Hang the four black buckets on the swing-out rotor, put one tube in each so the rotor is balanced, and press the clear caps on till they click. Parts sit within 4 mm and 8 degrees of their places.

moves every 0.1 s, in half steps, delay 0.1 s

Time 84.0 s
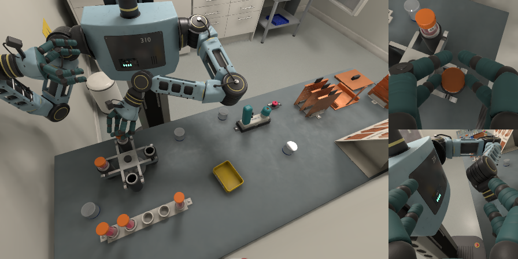C555 R417588371590516541535529411085t519449631i519551631m481551631r481449631e361650378 L435646345449571452432501573005t519513628i519491627m481477631r481522631e539616375

L501504503
hold
hold
hold
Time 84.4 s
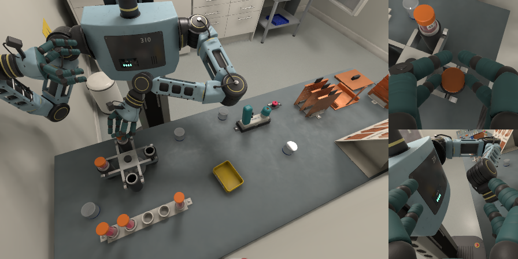C555 R417588371590515541535529411085t519449631i519551631m481551631r481449631e361650378 L435647345449571452432501573005t519513628i519491627m481477631r481522631e539616375

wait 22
L501500503
Lt500503501i500497501m500512496r500488496
L501502503t500509503i500489503m500503499r500497499
Lt500515503i500481504m500495500r500505500
Lt500513502i500482503m500493500r500507500
L502494501m500493501r500507501
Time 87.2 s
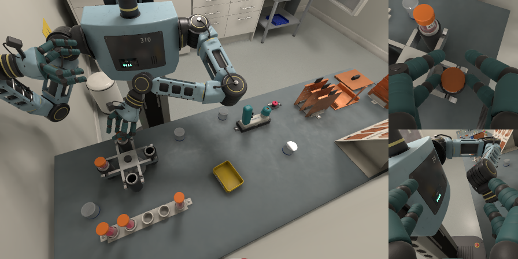C555 R417588371590515541535529411085t519449631i519551631m481551631r481449631e361650378 L435647345449571452432501573033t519526631i519476630m481474631r481526631e539616375

L504474501m500496500r500504500
L508452494499498502500m500499500
L530444475500494500500
L553446451502488501500
